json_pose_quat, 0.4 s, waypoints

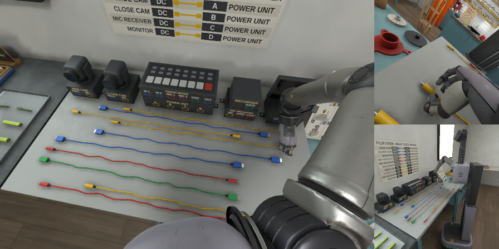R 310 -437 14, -7 -19 -98, -94 34 0, 13, tips 14 22 90, 14 58 91, 5 36 62, -8 34 55. Base. Head -10 59. Camera 118 -14 622, 51 -9 -86, -17 -98 0
{"arm": {"position": [0.310, -0.437, 0.014], "rotation": [0.085, 0.569, -0.816, 0.059], "gripper": 0.013, "thumb": [0.014, 0.022, 0.090], "index": [0.014, 0.058, 0.091], "middle": [0.005, 0.036, 0.062], "ring": [-0.008, 0.034, 0.055]}, "base": [0.000, 0.000, 0.000], "head": [-0.175, 1.028]}

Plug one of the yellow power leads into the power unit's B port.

{"arm": {"position": [0.309, -0.436, -0.008], "rotation": [0.085, 0.568, -0.816, 0.059], "middle": [0.006, 0.036, 0.062]}}
